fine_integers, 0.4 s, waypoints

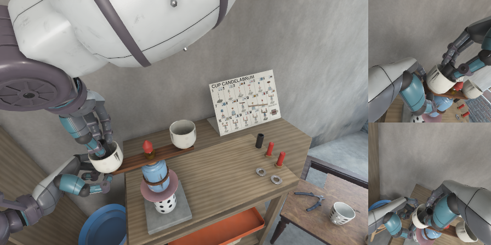R 747 160 393, 1 1 -100, 90 -43 0, 20, tips 20 36 153, 34 78 155, 9 74 154. L 749 166 291, -25 -90 -37, -96 27 0, 19, tips 24 -30 133, 26 -85 136, 9 -55 78. Camera 374 142 652, 69 -41 -59, -57 -82 -10
74717,16049,39347,-26464,-16766,-205,2023,2033,3564,15295,3370,7807,15476,888,7447,15361,74909,16559,29053,12381,-16331,8448,1933,2398,-3033,13326,2572,-8469,13553,866,-5544,7832

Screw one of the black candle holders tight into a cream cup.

74809,16474,39506,-25457,-18246,-184,2259,2030,3460,15298,3365,7916,15478,888,7552,15363,74866,16564,29061,12369,-16357,8468,464,2465,-4000,13027,2764,-7288,13106,866,-5547,7822
